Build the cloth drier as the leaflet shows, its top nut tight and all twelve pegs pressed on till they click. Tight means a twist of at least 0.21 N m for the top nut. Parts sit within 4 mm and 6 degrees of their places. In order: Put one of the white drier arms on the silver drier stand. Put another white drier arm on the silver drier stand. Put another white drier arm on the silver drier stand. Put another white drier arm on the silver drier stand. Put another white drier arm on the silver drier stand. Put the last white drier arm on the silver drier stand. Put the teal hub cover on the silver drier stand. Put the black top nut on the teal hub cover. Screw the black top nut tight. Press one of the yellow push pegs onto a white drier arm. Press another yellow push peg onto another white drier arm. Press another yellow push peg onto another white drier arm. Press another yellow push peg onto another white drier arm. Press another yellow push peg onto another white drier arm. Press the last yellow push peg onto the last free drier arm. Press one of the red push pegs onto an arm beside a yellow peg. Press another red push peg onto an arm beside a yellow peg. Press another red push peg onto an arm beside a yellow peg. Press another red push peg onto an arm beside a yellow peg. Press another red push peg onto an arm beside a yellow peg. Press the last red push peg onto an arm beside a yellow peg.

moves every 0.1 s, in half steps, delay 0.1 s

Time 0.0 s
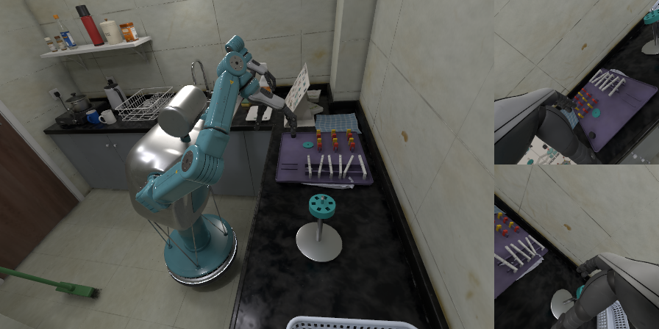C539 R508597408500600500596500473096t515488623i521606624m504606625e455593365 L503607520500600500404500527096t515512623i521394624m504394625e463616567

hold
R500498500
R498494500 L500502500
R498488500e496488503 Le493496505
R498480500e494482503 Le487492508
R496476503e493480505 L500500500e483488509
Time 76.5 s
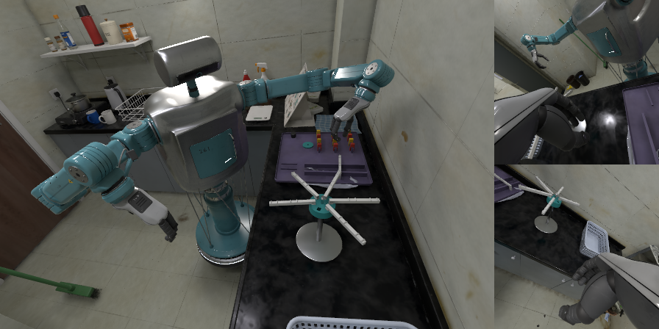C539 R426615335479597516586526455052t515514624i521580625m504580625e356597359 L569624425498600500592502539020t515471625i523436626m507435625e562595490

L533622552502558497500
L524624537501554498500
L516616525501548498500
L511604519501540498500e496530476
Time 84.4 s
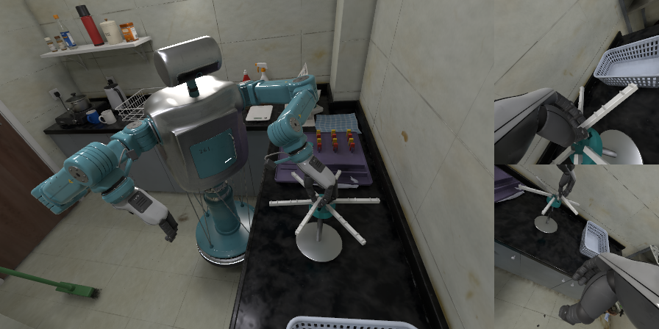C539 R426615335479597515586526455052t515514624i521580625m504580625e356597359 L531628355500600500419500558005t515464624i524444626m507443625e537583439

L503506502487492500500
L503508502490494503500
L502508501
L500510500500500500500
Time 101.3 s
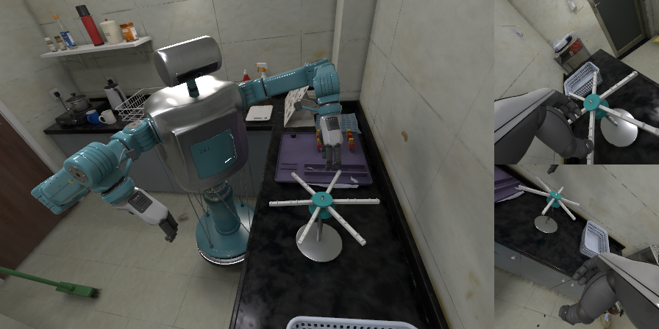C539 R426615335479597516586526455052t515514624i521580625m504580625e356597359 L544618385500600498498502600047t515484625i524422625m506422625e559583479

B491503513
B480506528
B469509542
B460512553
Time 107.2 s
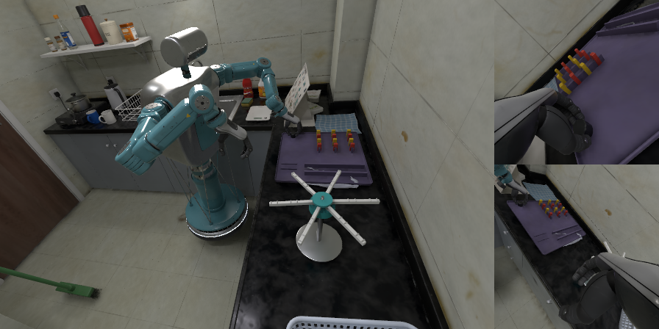C539 R471615406474597503597526504052t515514624i521580625m504580625e398597391 L543686536500600498402500521026t515476625i524435626m506434626e510609609

Lt500495499i499504499m500501499
Lt500492499
Lt500493499
hold
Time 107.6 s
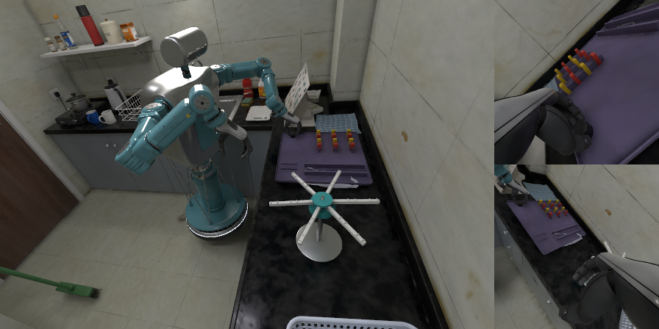C539 R471615406474597503597526504052t515514624i521580625m504580625e398597391 L543686536500600498402500521025t515477624i524436626m506435625e510609609

Lt501495499m500502499
hold
hold
L500498500
L500490500
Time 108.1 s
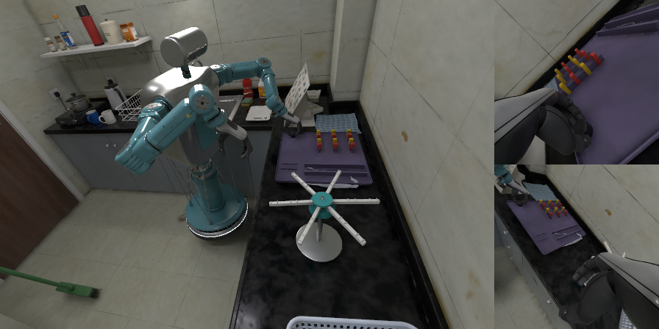C539 R471615406474597503597526504052t515514624i521580625m504580625e398597391 L543686536500600498402500521025t515476624i524436626m506435625e510609609

L500480500
L500468500
L500456500
L499432498500498500500
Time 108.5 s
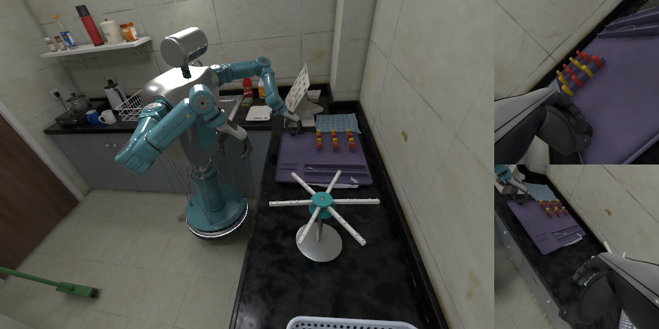C539 R471615406474597503597526504052t515514624i521580625m504580625e398597391 L543682536500600498402501521025t515476624i524436626m506435625e510608610

L501406497500496500500t501494499e497462508
L501386493500494500500e499450507
L500374489501494502500i499504499
L500368485503494501500
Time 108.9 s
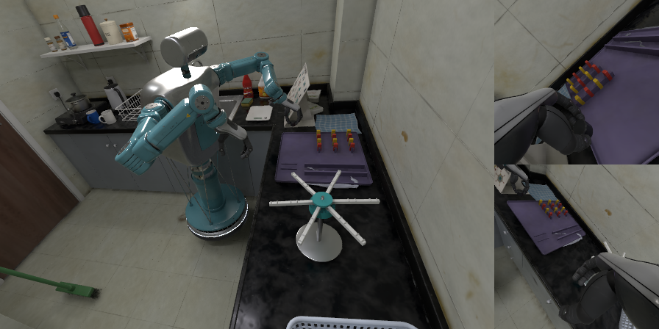C539 R471615406474597503597526504052t515514624i521580625m504580625e398597391 L543660535501600498402501518025t515476624i524436626m506435625e509597612

L499366481503492501500m500502500
L500370474503492501500e511440468
L501378465503492501500
L501400454502494499500
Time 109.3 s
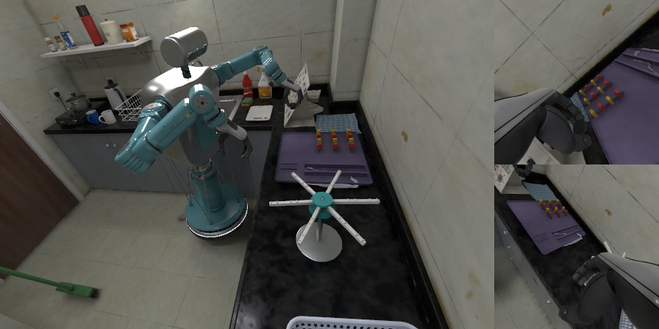C539 R471615406474597503597526504052t515514624i521580625m504580625e398597391 L543635531500600499401500513025t515476624i524436626m506435625e510589608

L501426448500496500500
L501460465
L499486487
hold
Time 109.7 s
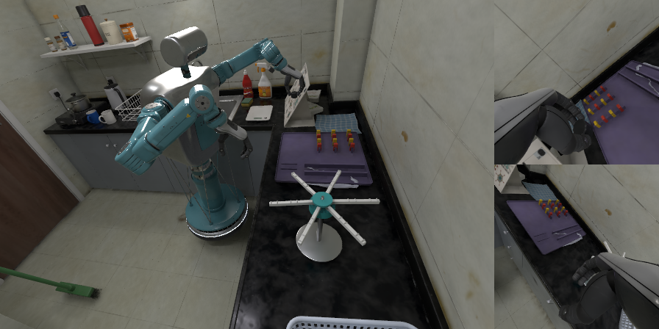C539 R471615406474597503597526504052t515514624i521580625m504580625e398596391 L543618522500600500400500510025t515476624i524436626m506435626e513580598

hold
hold
hold
L502502499
hold
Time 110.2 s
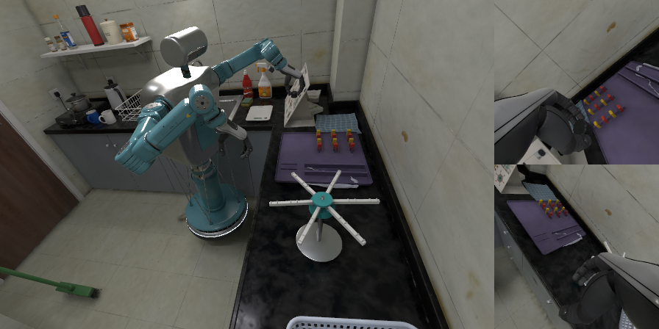C539 R471615406474597503597526504052t515514624i521580625m504580625e398596391 L543618522500600499400500510025t515476624i524436626m506435626e513580598

hold
hold
B502499498
B509494491
L502500499 B518488481
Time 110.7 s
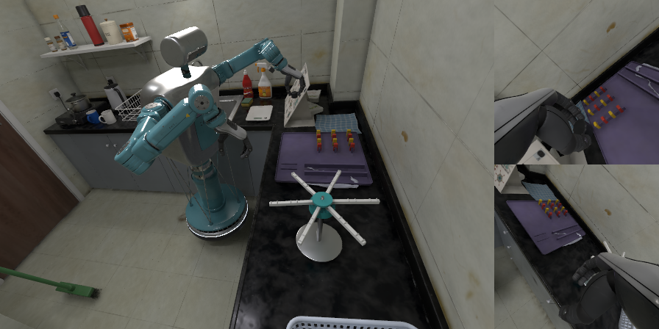C539 R470615405474597503597526503052t515514624i521580625m504580625e398596391 L544618521500600499401500510025t515476624i524436626m506435626e514581597

B527482470
B535476462
B541471455
B546467449
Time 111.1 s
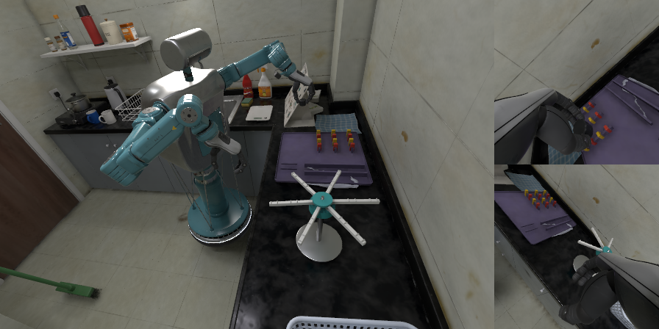C539 R465615384475597505596526494052t515514624i521580625m504580625e392596379 L550618492500600499402500520025t515476624i524436626m506435626e525581575

B549465445
B551463442
B552462441
B551463443
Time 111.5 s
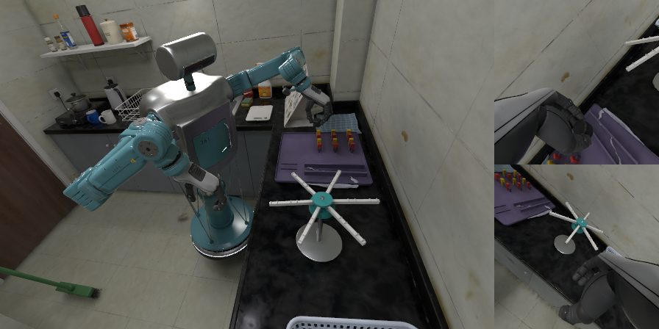C539 R450615349476597510594526477052t515514624i521580625m504580625e378596358 L553618441500600499407500537025t515476624i524436626m506435626e543581528

B548465446
B544468450
B539473456
B533478464
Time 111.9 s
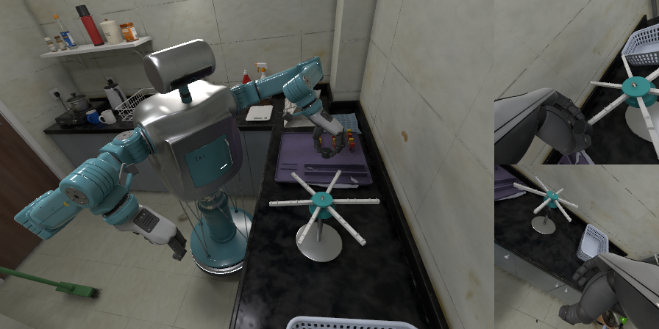C539 R429615317478597514588526461052t515514624i521580625m504580625e357596336 L546618388500600500415500553025t515476624i524436626m506435626e552581470

B525483473
B516489482
B507495492
hold
